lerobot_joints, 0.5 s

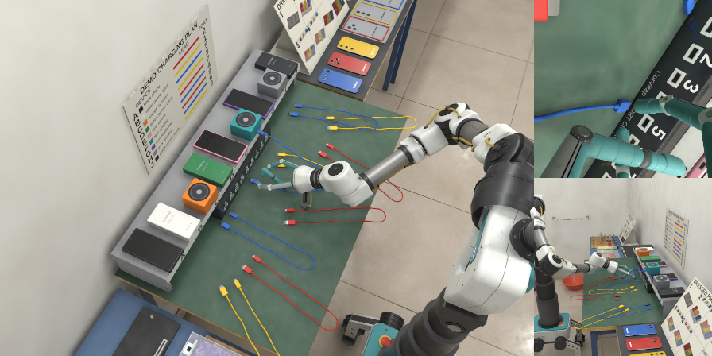R joints 27 51 -70 105 -18 -49 87, 639 -216 24, 84 4 -55, 55 3 84, 50, tips 0 53 154, 18 10 199, -18 10 199. Torso joints 433. Base. Camera 223 572 1385, 25 -49 -83, -90 -44 -1
{"j1.pos": 27.4, "j2.pos": 50.6, "j3.pos": -70.2, "j4.pos": 104.9, "j5.pos": -18.2, "j6.pos": -48.6, "j7.pos": 87.1, "grip.pos": 28, "thumb_x.pos": 0.0, "thumb_y.pos": 53.5, "thumb_z.pos": 154.0, "index_x.pos": 17.6, "index_y.pos": 9.9, "index_z.pos": 199.3, "middle_x.pos": -17.5, "middle_y.pos": 9.8, "middle_z.pos": 199.1, "t1.pos": 433.2, "forward.pos": 0.0, "left.pos": 0.0, "turn_left.pos": 0.0}

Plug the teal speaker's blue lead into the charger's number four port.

{"j1.pos": 27.8, "j2.pos": 48.1, "j3.pos": -70.3, "j4.pos": 99.4, "j5.pos": -19.3, "j6.pos": -45.5, "j7.pos": 88.0, "grip.pos": 28, "thumb_x.pos": 0.0, "thumb_y.pos": 53.5, "thumb_z.pos": 154.0, "index_x.pos": 17.9, "index_y.pos": 9.5, "index_z.pos": 199.2, "middle_x.pos": -17.7, "middle_y.pos": 9.7, "middle_z.pos": 199.1, "t1.pos": 433.0, "forward.pos": 0.0, "left.pos": 0.2, "turn_left.pos": 0.0}
